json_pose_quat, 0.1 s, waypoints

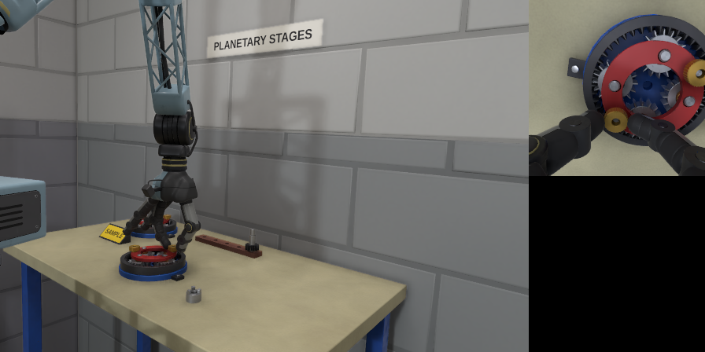R 581 -74 71, 1 0 -100, 17 98 0, 22, tips 0 -24 176, 30 125 157, 0 21 178, -30 125 157. Base. Camera -239 -569 348, 94 31 -11, 32 -95 5
{"arm": {"position": [0.581, -0.074, 0.071], "rotation": [0.004, 0.088, 0.996, -0.001], "gripper": 0.022, "thumb": [0.000, -0.024, 0.176], "index": [0.030, 0.125, 0.157], "middle": [0.000, 0.021, 0.178], "ring": [-0.030, 0.125, 0.157]}, "base": [0.000, 0.000, 0.000]}

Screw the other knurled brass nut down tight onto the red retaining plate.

{"arm": {"position": [0.581, -0.074, 0.070], "rotation": [0.005, 0.091, 0.996, 0.001], "gripper": 0.006, "thumb": [0.000, -0.021, 0.176], "middle": [0.000, 0.017, 0.178]}}
